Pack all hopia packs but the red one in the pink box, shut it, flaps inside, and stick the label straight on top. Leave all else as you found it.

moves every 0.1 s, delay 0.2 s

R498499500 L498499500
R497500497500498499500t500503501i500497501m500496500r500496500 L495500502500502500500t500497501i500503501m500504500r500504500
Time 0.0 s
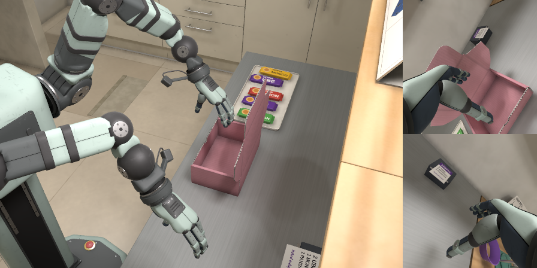C543 R487682369499600500581501441080t513490603i518589604m503590605r489590602e408617359 L504682464499600500419500559080t513510603i518411604m503411605r489410602e444588456

R495502492500495498500t500507501i500493501m500493500r500493500 L491502506500506500500t500493501i500507501m500507500r500507500
R491504483500489496500t500510501i500490501m500490500r500490500 L483506512500511500500t500490501i500510501m500510500r500510500
R487507475500483493500t500511500i500489500m500489500r500490500 L475511518500517500500t500494502i500503501m500502500r500505500e510505525
R484509469500479491500t500511500i500490500m500489500r500489500 L469513522500522499500t500483501i500508501m500505500r500504500e517510523
R483509466500477491500t500511500i500490500m500489500r500489500 L466514525500524499500t500499500i500502500m500502500e518512525
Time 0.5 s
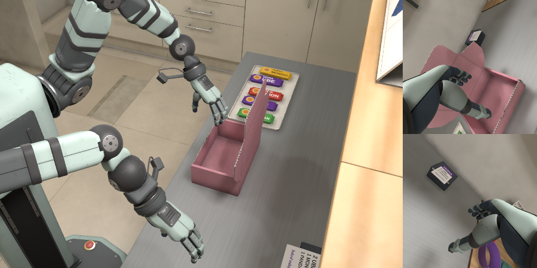C543 R485683363504600499588497452070t513498605i518580606m503581605r490581602e404617351 L499685468499600500427499568070t513502605i518420606m503419605r489418602e445588461

R484509465501477491500t500511500i500489500m500489500r500489500 L465515527500525500500t500496500i500502500
R484510466501477490500t500512500i500489500m500489500r500489500 L465516528500525500500t501485499i500507500m500507500
R483510466500476490500t500504500i500499500m500499500r500495500 L466516527501525500500t500504499i500499499m500501500
R483510465500476490500t501515498i500493499m500496499r500495500 L466515526501525500500t500498500i500501500m500502500
R484510464500476490500t500499500i500497500m500498500r500498500 L467514525500525500500t499512499i500495499m500497500
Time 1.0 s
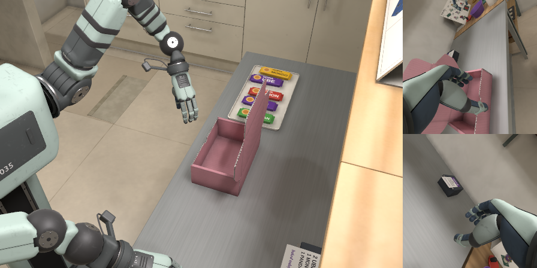C543 R477689345520598505598480493037t513514605i518564606m503564605r490565602e382624322 L481693482500600499466501594052t513489606i518426607m503424605r490421602e452593476

R485510463500476490500t500501500m500495500r500497500e474528482 L469514524500523501500t500507499
R485510465500477491500t500506499i500496499r500499500 L475512520501518501500
R486509467499478491500t501519496i500490498m500495499 L483508513501513500500e504506506
R488508474499482492500t500502500i500499500m500499500 L490503507500507500500e500502504
R491505483500488495500t500493501i500504501 L495500503500502500500
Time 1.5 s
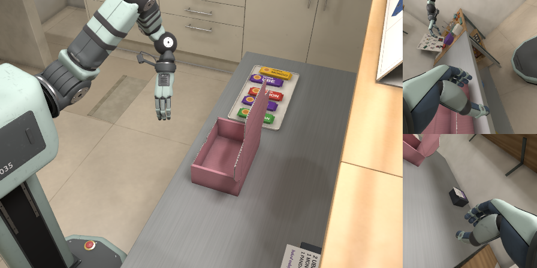C543 R469694326533593518586463536026t513521604i518559605m503561605r490561602e365637310 L465701494500600500506500600065t513500605i518422606m503422605r490421602e459601485

R494502491500493498500i500506501 L498500501
R497500497m500501500
hold
hold
hold
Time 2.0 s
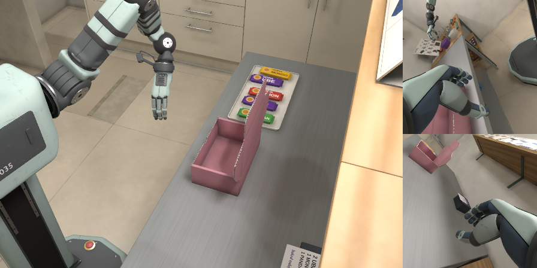C543 R466696319535591523576458549029t513519604i518560605m503560605r490561602e364642309 L464701496500600500510500600066t513500604i518422605m503421605r490421602e459602486

hold
hold
R499499501 L498499500
R498499501
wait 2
R499499500
B499502499
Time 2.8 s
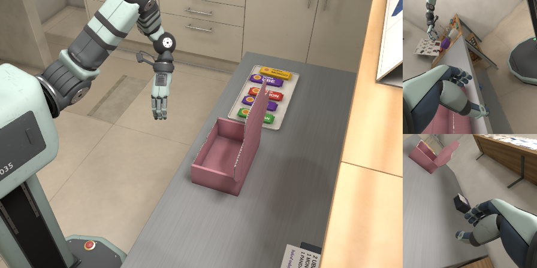C543 R466696320535591523576458549029t513518604i518560605m503560605r490561602e364642309 L463701496500600500510500600066t513500604i518422605m503421605r490421602e459602486

B497507498
B495515496
L499500503 B492522494
B490529492
B488536491
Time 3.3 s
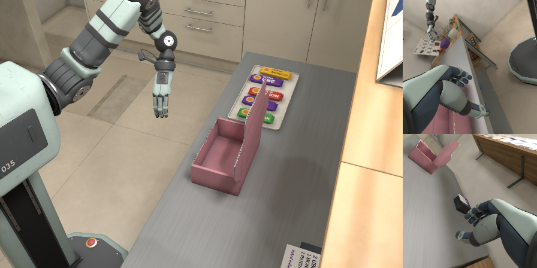C543 R466696322536591523577458548029t513518604i518560605m503560605r490561602e364642312 L465701498500600500511500599066t513500604i518422605m503421605r490421602e460602489

B485543489
B483547488
B482552486
B481556485
B480560484
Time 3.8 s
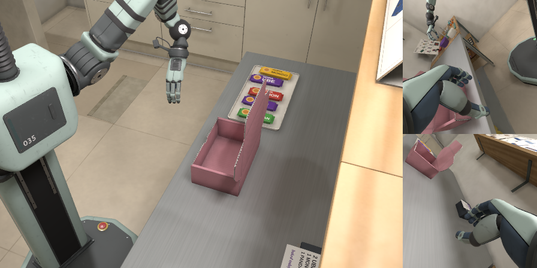C543 R469696342536591521579458545029t513518604i518560605m503560605r490561602e366642333 L475701518500600500515500599066t513500604i518422605m503421605r490421602e469602506

B479562484
B478563484
B478564483
B479564483
B479563483
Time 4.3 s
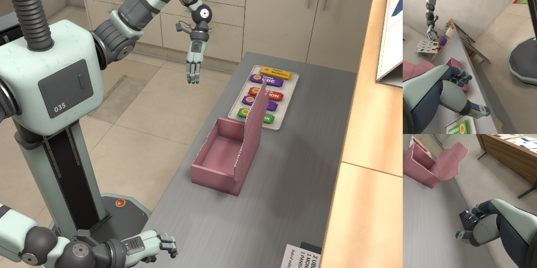C543 R474696370538591519581458540029t513518604i518560605m503560605r490561602e371642367 L491701545500600500521500598066t513500604i518422605m503421605r490421602e484602533

B479561484
B480557485
B481554486
B482551486
B484546488
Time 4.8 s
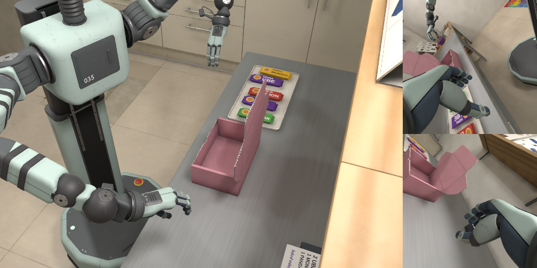C543 R482696397539591516584458535029t513518604i518560605m503560605r490561602e379642400 L510701570500600500527500596066t513500604i518422605m503421605r490421602e502602559

B486540490
B488533491
B491526493
B493520495
B496513496
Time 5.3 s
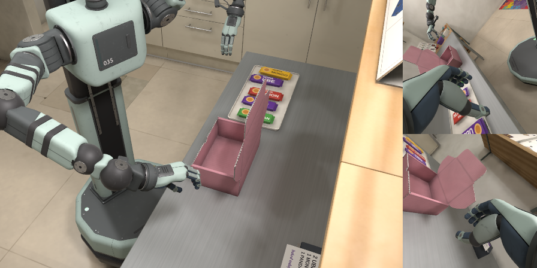C543 R487696415539591514585458532029t513518604i518560605m503560605r490561602e385642424 L523701587500600500531500595066t513500604i518422605m503421605r490421602e515602577

hold
hold
hold
hold
hold
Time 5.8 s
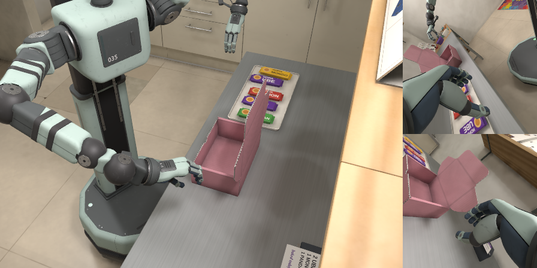C543 R488696418539591514585458531029t513518604i518560605m503560605r490561602e387642430 L525701590500600500532500595066t513500604i518422605m503421605r490421602e518601581

hold
hold
hold
hold
R496500500 L505502497
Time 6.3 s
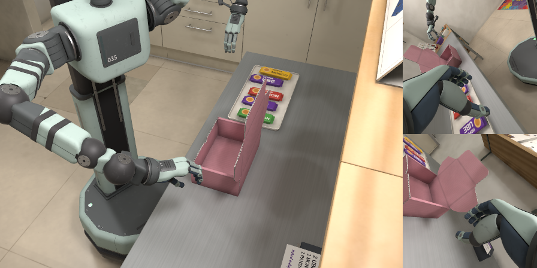C543 R488696418539591514585458531029t513518604i518560605m503560605r490561602e387642430 L525701590500600500532500595066t513500604i518422605m503421605r490421602e518602582

R494500499 L512506495
R494499499500501500500 L522511490
R495499499 L532515486
R497500499 L538518484
L540519482
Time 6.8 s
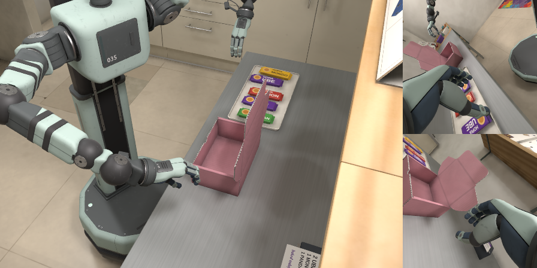C543 R486696417540591514586458530029t513518604i518560605m503560605r490561602e385642430 L533705586500600500532500595066t513500604i518422605m503421605r490421602e520604583

L541519481500501499500
L540519482
L539518483
L535516485
R498499501500500499500 L525512489
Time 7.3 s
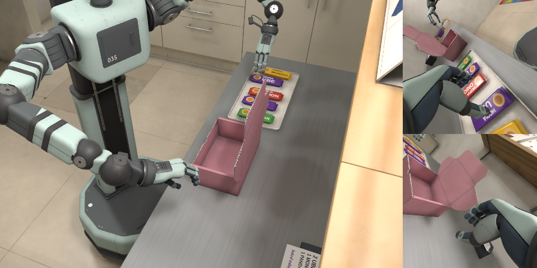C543 R486696417539591514586458530029t513518604i518560605m503560605r490561602e385642430 L558717575499600500533500594066t513500604i518422605m503421605r490421602e529619588

L515507493
L506502496
L500499499
hold
hold
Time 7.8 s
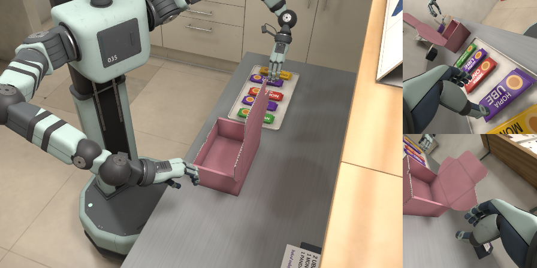C543 R486696417540591514585457530029t513518604i518560605m503560605r490561602e384642430 L566721572500600500533500594066t513500604i518422605m503421605r490421602e532625590

L494505505t500498500i500501500m500502500r500502500
L490511510t500495500i500504500m500504500r500505500
L488516512500501500500t500491501m500503500
L488518512t500499500i500501500m500501500r500501500
L491518508t500499500i500500499r500501500
L497516502t500491499i500506500m500504499
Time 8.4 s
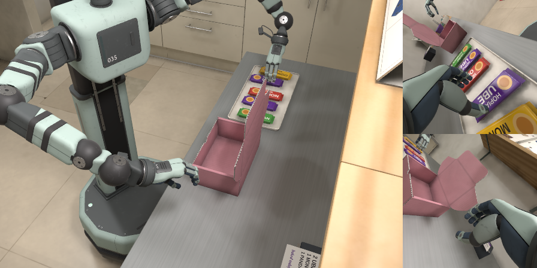C543 R486696417540591514585457530029t513518604i518560605m503560605r490561602e384642430 L563726575500600500534500594059t513496605i518425605m503424605r490424602e532627590

L499513500t500501500i500501500m500501500
L499509500t500502500m500501500
L499505500i500498500
L498504501
hold
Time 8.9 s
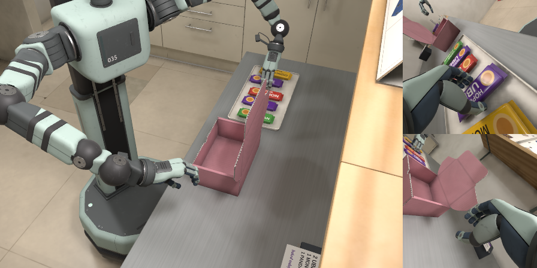C543 R486696417540591514585458530029t513518604i518560605m503560605r490561602e384642430 L561734577500600500534500594054t513493605i518427605m503426605r490425602e534633591

L499503501500500500500
Lm500499501
Lt500501500
Lt500499500i500502500m500501501r500502500
L499501501t500495500i500505500m500505500r500505500
L499499501t500492500i500509500m500508500r500508500
Lt500489500i500505500m500510500r500505500
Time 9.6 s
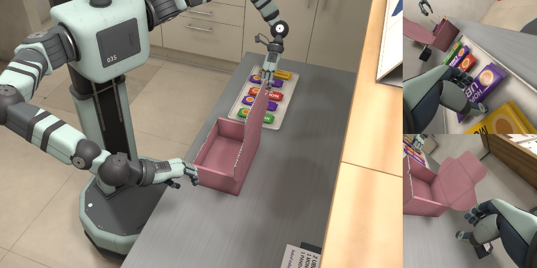C543 R486696417540590514585457530029t513518604i518560605m503560605r490561602e384642430 L561734577500600500534500594055t513495605i517427605m503427605r490426602e534634592

L499499501t500496500i500505500m500505500r500505500
Lt500496500i500504500m500504500r500505500
L498498500t500498500i500502500m500501500r500507500
L498493500t500492499i500503499m500502499
L498487499t501487498i500505499m500503499r500501500
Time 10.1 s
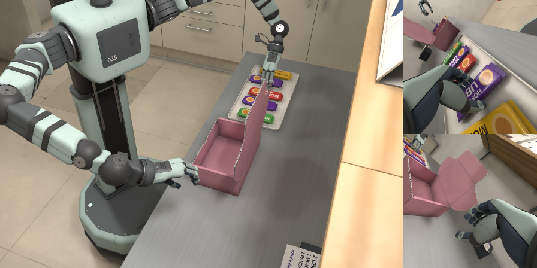C543 R486696417540591514585457530029t513518604i518560605m503560605r490561602e384642430 L561734577500600500534500594041t513489605i517435605m503435605r490435602e534634592

L495481493r500501500
L491475484t500486498i500507500m500505500r500502499
L485476470500501500500i500508499m500505499
L479480457t499487498e493472470
L476482450r500502500e490472467
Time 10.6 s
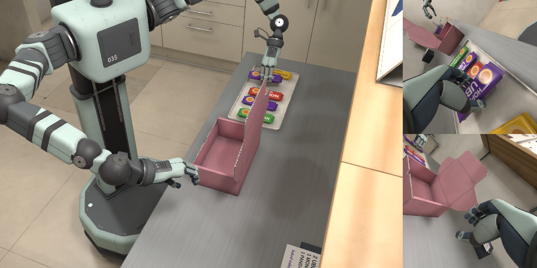C543 R486696417540591514585457530029t513518604i518560605m503560605r490561602e384642430 L558725572500600500534500594039t514488605i517435605m503436605r489436602e533626588

L474483446500501500500
L473484447
L473484447500501500500
L474484447
L474484446499501500500
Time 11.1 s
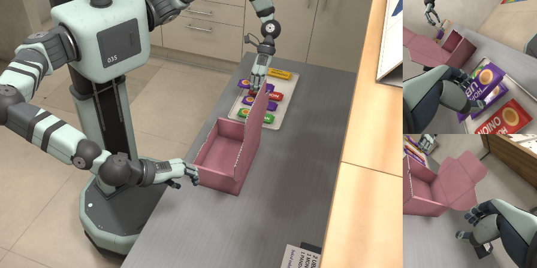C543 R486696417540591514585457530029t513518604i518560605m503560605r490561602e384642430 L545716543500600500536499593039t513488605i517436605m503436605r489436602e526611569

L474486446
L475489445500501501500
L476493444
L477497443
L478499444
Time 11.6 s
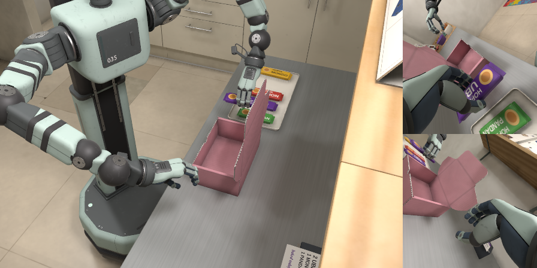C543 R486696417540590514585457530029t513518604i518560605m503560605r490561602e384642430 L531709513500600501537499593039t513488605i517436605m503436605r489436602e516603552

L478501443
L479501443
L479501443
L480501447
L481501452499500500500
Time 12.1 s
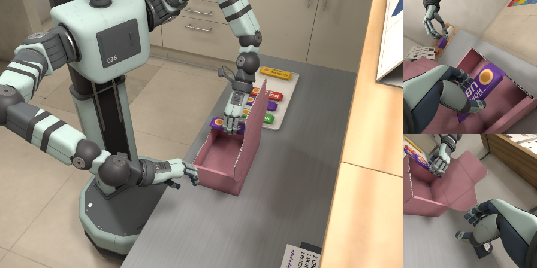C543 R486696417540590514585457530029t513518604i518560605m503560605r490561602e384642430 L520710481500600501537499593039t513488605i518436605m503436605r489436602e508605535

L486500464
L492500479
R500499502 L496499491
hold
L500499502t498487498
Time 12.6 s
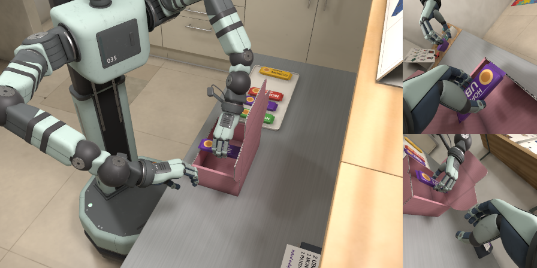C543 R486696417540590514585457530029t513518604i518560605m503560605r490561602e384642430 L512711460500600501537499593039t513488605i517436605m503436605r489436602e502611523

hold
hold
hold
L501499502
L502499503
hold
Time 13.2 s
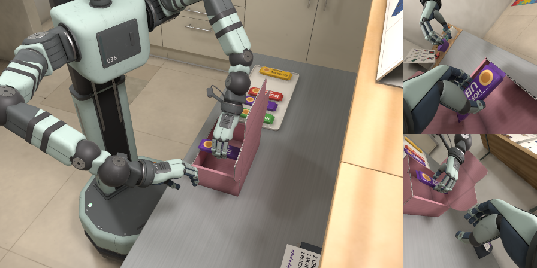C543 R486696417540590514585457530029t513518604i518560605m503560605r490561602e384642430 L512711460500600500537500593039t512488604i517436605m503436605r489436602e502612523

hold
hold
L502507499
L504516498500501500500t501486498i500506499r501502499
L504528499
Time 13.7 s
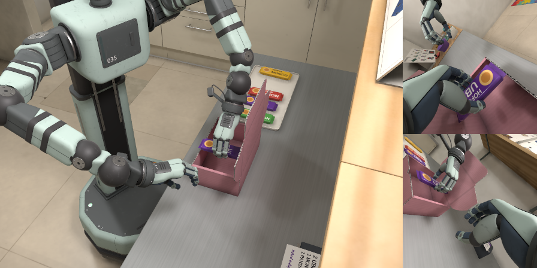C543 R486696417540590514585457530029t513518604i518560605m503560605r490561602e384642430 L512711460500600500537500593039t512488604i517436605m503436605r489436602e502612523

L502537500
L500539501499500500500
L499534501
L500524502
L500513501
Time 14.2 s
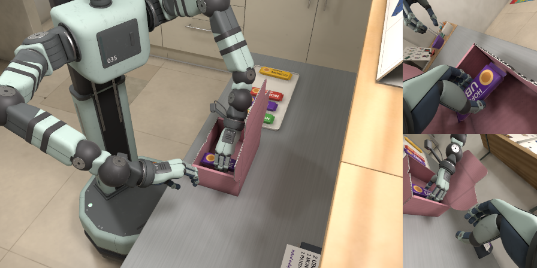C543 R486696417540590514585457530029t513518604i518560605m503560605r490561602e384642430 L514727459500600500538500592039t512488604i518436605m503436605r490436602e507624518

L500505501
L499501501
hold
hold
hold
hold
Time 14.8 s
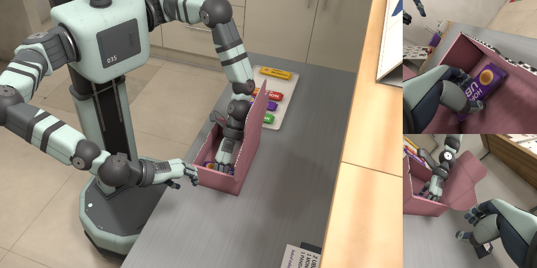C543 R486696417540590514585457530029t513518604i518560605m503560605r490561602e384642430 L514734459500600500539500592041t512489605i518436605m503436605r490436602e508630517

Lt500493500i500503500m500502500r500501500
L500500502t499500500i500501500m500501500r500501500
Lt500501500i500499500m500499500r500499500
hold
Lt500501500i500499500m500498500r500498500
L500499501i500498500r500498500
L500493501t500505500i500495500m500495500r500495500
L499483501t500505500i500494500m500494500r500494500
L498469502t500503500
L498458505t501500500i500498500
L502456513t500499500
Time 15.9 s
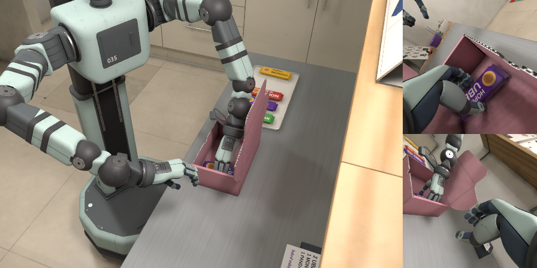C543 R486696417540590514585457530029t513518604i518560605m503560605r490561602e384642430 L514731459500600500538500592050t512493605i518431605m503431605r490431602e507627517

L506461523
L512474535
L517485547
L520493555
L520497558
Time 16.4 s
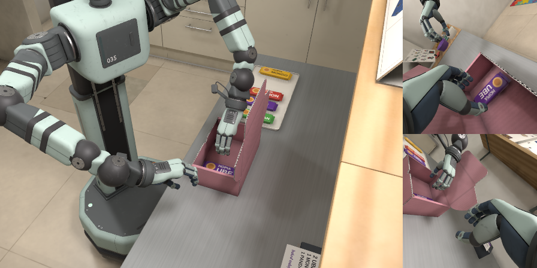C543 R486696417540590514585457530029t513518604i518560605m503560605r490561602e384642430 L517710471500600500538500592052t512493605i518429605m503428605r490428602e506608530

L521498559501500499500
L521498559
L520499558
L521499558
L523501557
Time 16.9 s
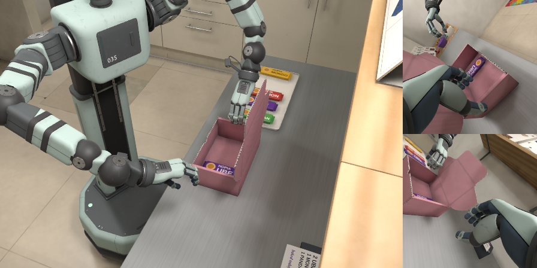C543 R486696417540590514585457530029t513518604i518560605m503560605r490561602e384642430 L528709500501600500538500592052t512493605i518429605m503428605r490428602e512603544

L525503556500501500500
L527505554
L528507554501501500500
L530508554501501500500
L530508554
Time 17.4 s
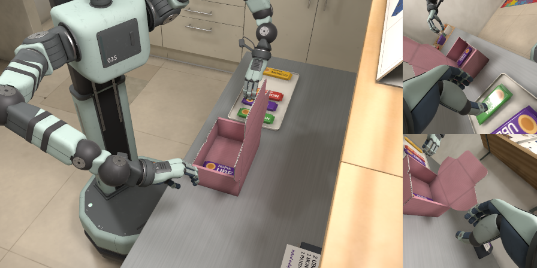C543 R486696417540590514585457530029t513518604i518560605m503560605r490561602e384642430 L543711533500600499539500592052t512493605i518429605m503428605r490428602e523607565

L529508553500501500500
L530508553
L530507553
L529507553501501499500
L526507549
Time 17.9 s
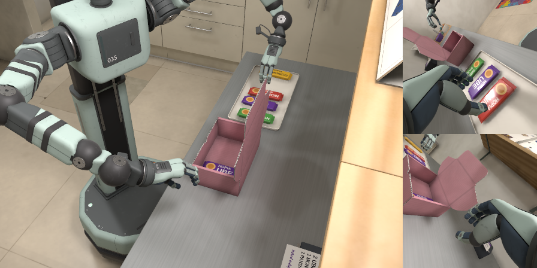C543 R486696417540590514585457530029t513518604i518560605m503560605r490561602e384642430 L558715560500600499541501591052t512493605i518429605m503428605r490428602e529616580

L522506541
L516503530
L510501519
L504500508
hold
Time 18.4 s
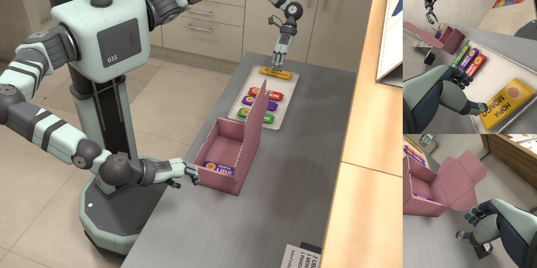C543 R486696417540591514585458530029t513518604i518560605m503560605r490561602e384642430 L572719585500600500542500591052t512493605i518429605m503428605r490428602e531634601

hold
hold
hold
hold
L498498499
L497498498
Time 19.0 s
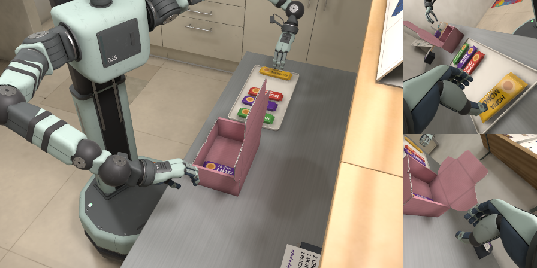C543 R486696417540591514585457530029t513518604i518560605m503560605r490561602e384642430 L573719586500600500542500591052t512493605i518429605m503428605r490428602e531635602

hold
hold
hold
L497506504t500502500i500498500m500498500r500497500
L496514508
